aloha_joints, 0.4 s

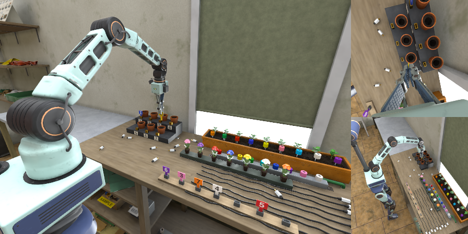R joints -8 45 -6 70 9 60 -91, 661 73 197, 8 7 -99, 100 1 8, 2. Torso joints 441. Base. Camera -149 -494 516, 82 46 -35, 49 -87 -1
[-0.144, 0.791, -0.100, 1.228, 0.158, 1.041, -1.580, 0.01, 0.441, 0.000, 0.000, 0.000]

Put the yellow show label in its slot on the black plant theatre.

[-0.257, 0.966, -0.089, 0.898, 0.138, 1.163, -1.419, 0.00, 0.441, 0.000, 0.000, 0.000]
